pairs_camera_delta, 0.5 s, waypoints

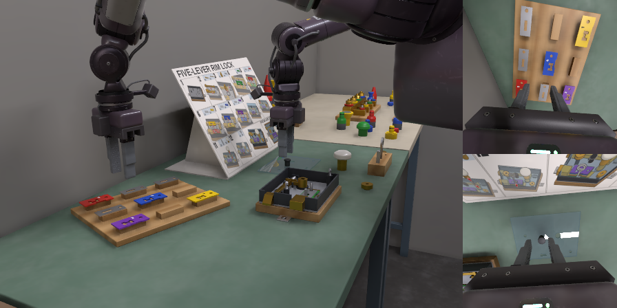R 143 -10 1135, 2 96 28, 46 -26 85, 34. L -215 30 858, 3 96 28, 70 18 -69, 42. Base. Camera 1208, -2 -96 -28

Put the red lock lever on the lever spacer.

R: position x=+0 y=+0 z=+0 | L: position x=-73 y=+40 z=+14 rotation rx=+0.0 ry=+2.9 rz=+1.0 | base forward=+0 left=+0 turn_left=+0.0
